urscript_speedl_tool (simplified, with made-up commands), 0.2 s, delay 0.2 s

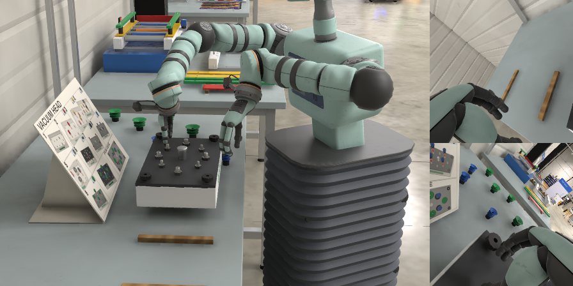R -138 623 1619, 0 100 0, 4 0 100, 41, tips 13 12 104, 18 65 104, 6 67 105. L 41 532 1317, 0 100 0, 47 0 88, 38, tips 13 -14 105, 20 -65 106, 5 -65 105. Base. Camera 750, 0 37 93, 100 0 0

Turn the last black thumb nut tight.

right: speedl(in_tool([0.079, 0.007, -0.001, 0.00, 0.00, 0.00]), a=5)
right: rq_move(127)
right: set_thumb([0.000, 0.000, 0.000])
right: set_index([0.003, 0.017, 0.004])
right: set_middle([0.000, 0.000, 0.000])
left: speedl(in_tool([0.000, 0.000, 0.000, 0.00, 0.00, 0.00]), a=5)
left: rq_move(135)
left: set_thumb([0.000, 0.000, 0.000])
left: set_index([0.000, 0.000, 0.000])
left: set_middle([0.000, 0.000, 0.000])
set_base([0.000, 0.000, 0.00])
